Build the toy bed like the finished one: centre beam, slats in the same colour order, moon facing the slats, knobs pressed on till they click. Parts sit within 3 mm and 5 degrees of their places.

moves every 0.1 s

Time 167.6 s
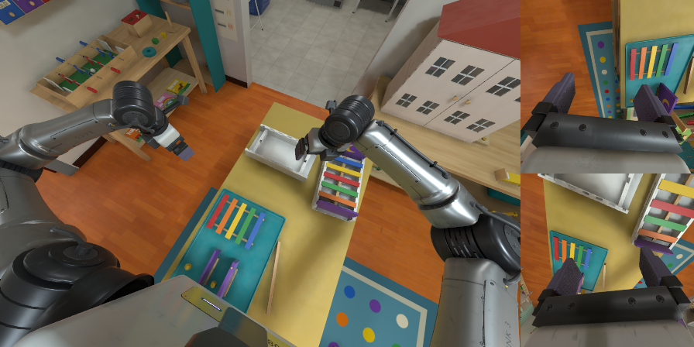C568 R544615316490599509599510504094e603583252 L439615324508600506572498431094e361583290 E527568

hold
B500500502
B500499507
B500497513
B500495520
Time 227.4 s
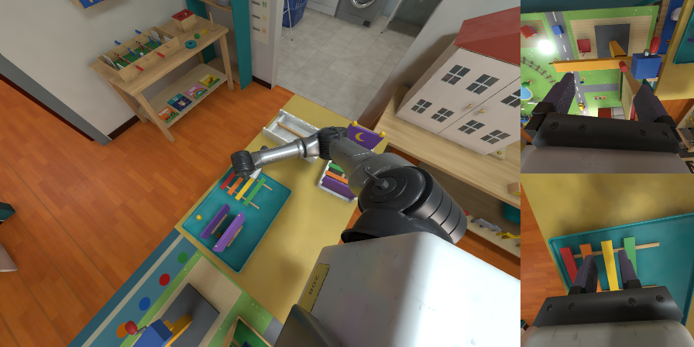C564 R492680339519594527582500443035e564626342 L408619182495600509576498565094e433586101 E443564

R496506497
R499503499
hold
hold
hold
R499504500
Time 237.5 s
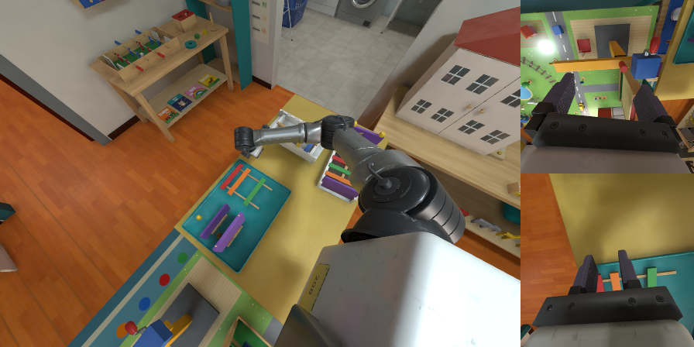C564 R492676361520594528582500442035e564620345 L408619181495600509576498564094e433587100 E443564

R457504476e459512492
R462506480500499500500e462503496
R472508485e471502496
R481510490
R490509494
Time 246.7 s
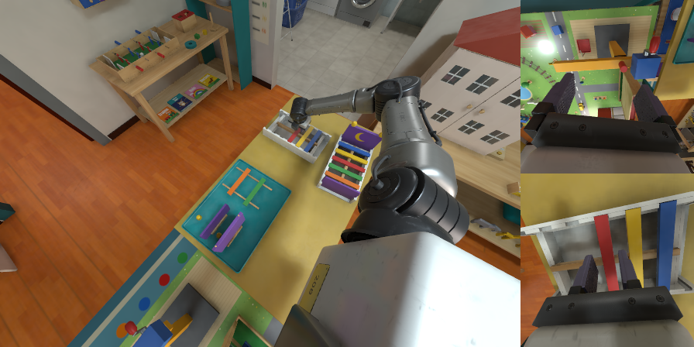C564 R551677401521593529580500440035e597589350 L408620181495600509576498564094e433586100 E443564

R473494462499499501500
R471499458
R470501456499499500500
R470501456
R470501457499500501500
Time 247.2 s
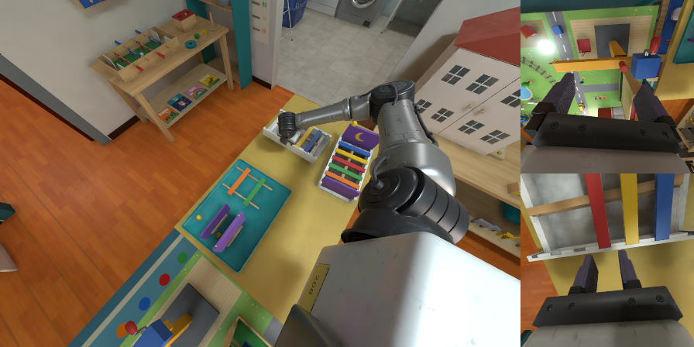C564 R535677378520594528581500442035e596592350 L408619181495600509576498564094e433586100 E443564

R469501457
R469501457499500500500
R470501458499499500500
R470501457
R470501456499499500500e478525497
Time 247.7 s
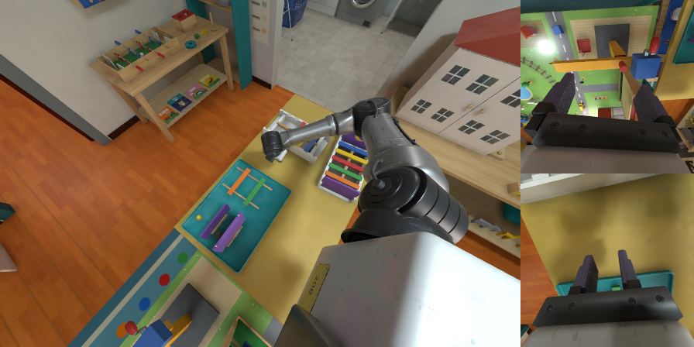C564 R519677355519594527582500442035e588604348 L408620181495600509576498564094e433586100 E443564

R470501457
R471501458499500501500
R473503461499500501500
R476505465
R481507474
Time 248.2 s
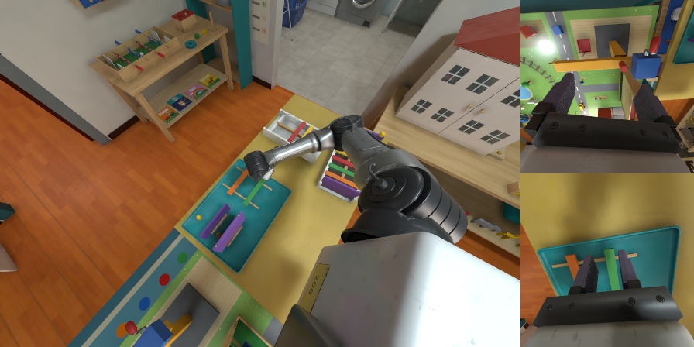C564 R504678336518595526582500443035e574618346 L408619182495600509576498565094e433586101 E443564

R487509482
R494509491
R498506496499499500500
R499503499
R500501500
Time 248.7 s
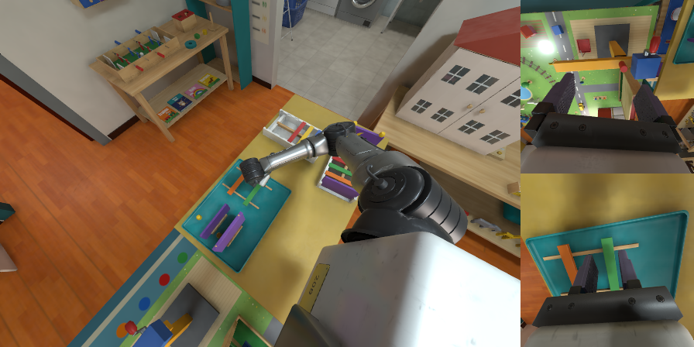C564 R501681332518595526583500444035e570623344 L408619182495600509576498565094e433586101 E443564

hold
hold
R499504499
R499509498
R498517497
R497523496
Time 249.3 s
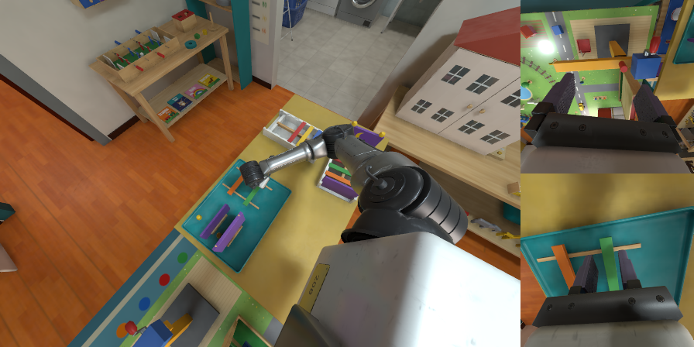C564 R500687331518595526583500444035e569625342 L408619182495600509576498565094e433586101 E443564

R497524496500501500500
R498522497
R499515499
R500508500
R500503500
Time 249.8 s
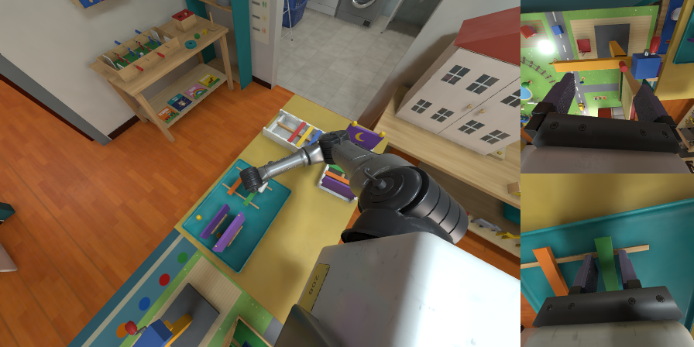C564 R500695330518595525582500443035e567629339 L408619182495600509576498565094e433586101 E443564

hold
hold
R500500500500500500465
hold
hold
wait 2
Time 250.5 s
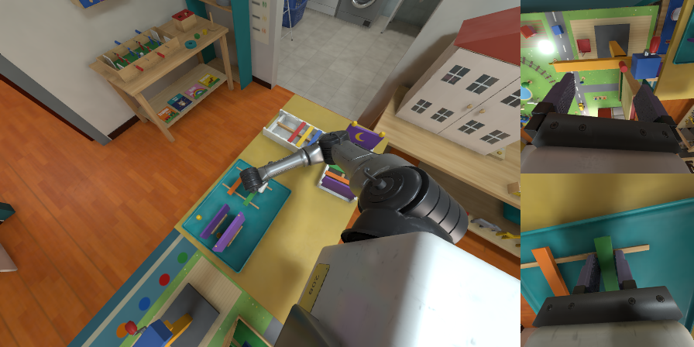C564 R500695330518595525582500443023e567629339 L408619182495600509576498565094e433586101 E443564

hold
hold
hold
R500495501
R501489502
